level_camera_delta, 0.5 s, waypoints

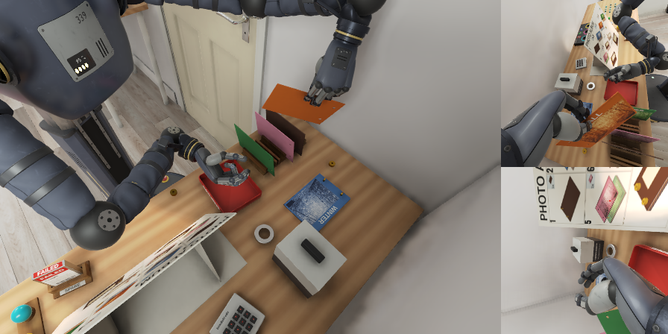R -2 559 389, 95 -31 -2, 18 59 -79, 19, tips 15 30 124, 24 64 125, 6 64 125, -10 40 66, -21 39 60. L 161 416 500, -15 95 28, 21 -24 95, 0, tips 16 -42 124, 24 -54 125, 6 -53 125, -10 -43 55, -22 -42 51. Base. Camera 743, 3 82 57, 100 -3 0

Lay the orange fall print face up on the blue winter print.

R500500500500500500501t500500499m500500500r500500500l500500499 L499505433516462505500t501485494i498507497m499509495r500500500l500500500 B500500500
